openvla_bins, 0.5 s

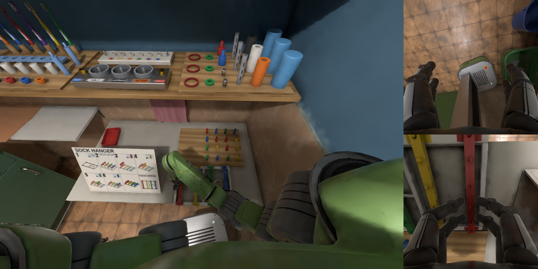R -124 263 792, 0 58 81, -100 -1 1, 17, tips 19 -17 145, 18 16 145, -18 16 145, -18 -16 145. L -441 545 574, 0 58 82, 23 -79 56, 126, tips 18 74 147, 18 -74 147, -18 -74 147, -18 74 147. Base. Head -12 54. Camera 1655, 0 -58 -81

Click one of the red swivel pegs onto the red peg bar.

175 66 129 140 129 129 83 128 122 129 128 135 129 128 135 129 128 121 129 128 128 128 128 128 128 255 128 128 128 128 128 128 128 128 128 128 128 128 128 128 128 128 128
